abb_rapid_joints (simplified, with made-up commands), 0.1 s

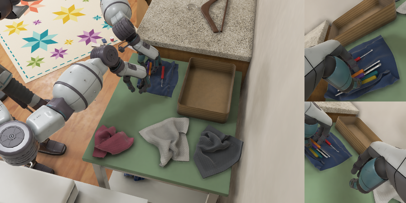R joints 104 36 -80 113 -133 73 -123, 718 16 106, 1 0 -100, 93 37 1, 13, tips 22 41 153, 30 75 154, 6 75 154. L joints 94 55 -77 116 38 -76 72, 726 217 38, 0 0 -100, -99 -14 0, 17, tips 21 -38 154, 30 -76 155, 6 -76 155. Torso joints 401. Camera 1004 -855 1079, -16 63 -76, 97 23 -1
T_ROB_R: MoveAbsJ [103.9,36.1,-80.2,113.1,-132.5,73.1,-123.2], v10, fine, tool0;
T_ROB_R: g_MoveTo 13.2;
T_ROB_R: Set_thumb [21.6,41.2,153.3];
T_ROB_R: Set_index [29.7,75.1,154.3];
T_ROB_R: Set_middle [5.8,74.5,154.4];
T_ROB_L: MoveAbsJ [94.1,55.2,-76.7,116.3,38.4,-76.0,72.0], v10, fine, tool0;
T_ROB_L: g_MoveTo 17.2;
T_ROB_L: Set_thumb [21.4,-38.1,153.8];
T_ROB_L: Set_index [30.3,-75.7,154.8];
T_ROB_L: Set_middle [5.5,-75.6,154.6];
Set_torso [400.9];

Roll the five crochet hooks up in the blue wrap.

T_ROB_R: g_MoveTo 13.0;
T_ROB_R: Set_thumb [21.7,41.5,153.2];
T_ROB_R: Set_index [29.4,75.5,154.2];
T_ROB_R: Set_middle [5.9,73.8,154.3];
T_ROB_L: MoveAbsJ [93.7,56.9,-76.6,117.6,39.6,-72.6,68.4], v80, fine, tool0;
T_ROB_L: g_MoveTo 2.7;
T_ROB_L: Set_thumb [22.5,-50.0,150.5];
T_ROB_L: Set_index [30.0,-68.1,152.4];
T_ROB_L: Set_middle [5.7,-72.0,153.2];
